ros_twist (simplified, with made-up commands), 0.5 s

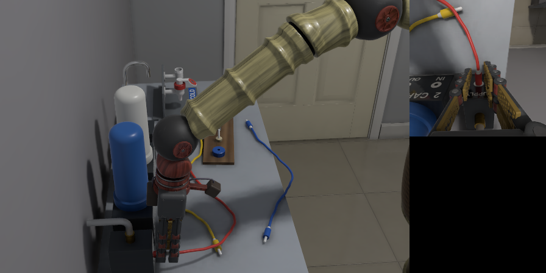R 851 -105 915, 9 -4 -99, 38 93 0, 25. Camera 1125 622 1717, -37 -74 -56, -89 45 -1

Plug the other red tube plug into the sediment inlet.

twist: {linear: {x: -0.078, y: -0.078, z: 0.090}, angular: {x: -0.01, y: -0.01, z: -0.31}}
gripper: {position: 0.025}
